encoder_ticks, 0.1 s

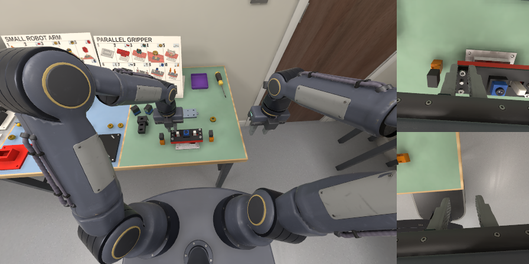R joints 13 1 16 119 -23 63 14, 337 -249 172, 0 0 -100, 0 -100 0, 40. L joints -32 36 -15 105 -14 47 29, 431 82 80, 0 0 -100, -1 -100 0, 16. Torso joints 431. Base. Head -4 58. Camera 41 -6 670, 53 -4 -85, -7 -100 0
2196,2063,2234,3405,1787,2760,2211,40,1687,2459,1881,3244,1889,2584,2375,16,431,0,0,2048,2002,2709

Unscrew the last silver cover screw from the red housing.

2196,2063,2234,3405,1786,2760,2212,40,1747,2453,1967,3243,1826,2598,2104,16,431,0,0,2048,2001,2709
